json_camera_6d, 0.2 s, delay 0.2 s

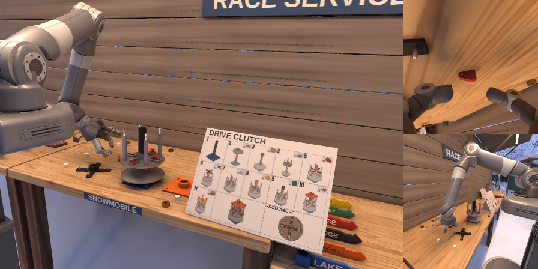R -439 75 1296, 53 72 44, -11 -46 88, 47, tips 0 -37 158, 30 124 157, 0 33 160, -30 124 158. Base. Camera 496, 5 -96 -27
{"arm": {"position": [-0.439, 0.075, 1.296], "rotation": [-0.839, 0.516, 0.172, -0.106, -0.464, 0.879], "gripper": 0.047, "thumb": [0.000, -0.037, 0.158], "index": [0.030, 0.124, 0.157], "middle": [0.000, 0.033, 0.160], "ring": [-0.030, 0.124, 0.158]}, "base": [0.000, 0.000, 0.000]}

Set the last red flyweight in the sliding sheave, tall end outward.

{"arm": {"position": [-0.425, 0.053, 1.298], "rotation": [-0.695, 0.312, 0.648, 0.576, -0.298, 0.762], "gripper": 0.046, "thumb": [0.000, -0.036, 0.158], "index": [0.030, 0.125, 0.157], "middle": [0.000, 0.034, 0.160], "ring": [-0.030, 0.124, 0.158]}, "base": [0.000, 0.000, 0.000]}
